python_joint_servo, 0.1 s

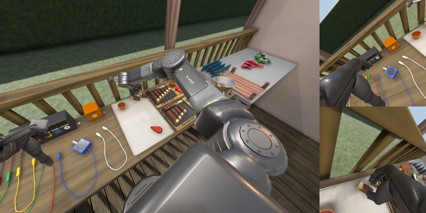R joints 95 28 -124 65 -114 66 -74, 632 -312 67, 0 0 -100, 58 -81 0, 24, tips 15 27 124, 24 67 125, 7 66 125, -10 40 66, -21 40 59. L joints 91 49 -82 131 57 -90 81, 418 144 235, 0 0 -100, -100 1 0, 96, tips 15 12 123, 21 -106 124, 4 -106 125, -13 -107 122, -28 -104 102. Torso joints 284. Base. Head -41 47. Camera 76 -52 611, 48 -45 -76, -65 -76 3
right.servo_j([1.653, 0.488, -2.161, 1.134, -1.995, 1.148, -1.297])
right.gripper.move(0.024)
right.move_thumb(0.015, 0.027, 0.124)
right.move_index(0.024, 0.067, 0.125)
right.move_middle(0.007, 0.066, 0.125)
right.move_ring(-0.010, 0.040, 0.066)
right.move_little(-0.021, 0.040, 0.059)
left.servo_j([1.589, 0.849, -1.433, 2.293, 0.994, -1.570, 1.405])
left.gripper.move(0.096)
left.move_thumb(0.015, 0.012, 0.123)
left.move_index(0.021, -0.106, 0.124)
left.move_middle(0.004, -0.106, 0.125)
left.move_ring(-0.013, -0.107, 0.122)
left.move_little(-0.028, -0.104, 0.102)
torso.move(0.284)
base.move(0.000, 0.000, 0.000)
head.move(-0.714, 0.821)

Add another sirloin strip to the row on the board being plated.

right.servo_j([1.647, 0.485, -2.162, 1.129, -1.996, 1.145, -1.295])
right.gripper.move(0.025)
right.move_thumb(0.015, 0.026, 0.124)
right.move_middle(0.007, 0.068, 0.125)
right.move_little(-0.021, 0.040, 0.058)
head.move(-0.712, 0.821)
